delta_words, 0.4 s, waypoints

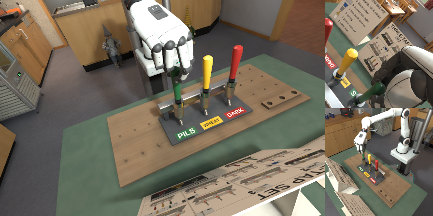R 0 258 402, 0 100 -1, 67 -1 -74, 18, tips 20 46 176, 34 86 178, 8 85 177, -15 61 79, -31 60 72. Base. Camera 518, -10 70 71, 99 14 0

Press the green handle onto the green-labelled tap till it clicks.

R up 4 tipaway 0 close 14t504534487i497481493m500485493r500500500l501499501
